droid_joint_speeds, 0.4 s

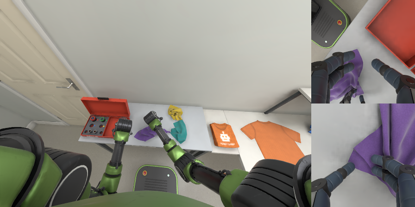R joints -39 12 82 -27 -64 -134, 507 67 28, 0 0 -100, -100 2 0, 28, tips 0 -23 146, 12 22 146, -12 22 147. L joints -5 -19 130 -25 -80 -141, 385 241 122, -1 -1 -100, 80 60 -1, 29, tips 0 24 145, 12 -22 147, -12 -22 147. Torso joints 685. Base. Camera 106 7 881, 59 5 -81, 8 -100 0

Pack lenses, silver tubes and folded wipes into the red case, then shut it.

[0.00, 0.01, -0.04, -0.01, 0.03, 0.02, 0.77, 0.000, 0.000, 0.000, 0.000, 0.000, 0.000, 0.000, 0.000, 0.000, 0.00, 0.00, 0.00, 0.00, 0.00, 0.00, 0.77, 0.000, 0.000, 0.000, 0.000, 0.000, 0.000, 0.000, 0.000, 0.000, 0.000, 0.000, 0.000, 0.000]
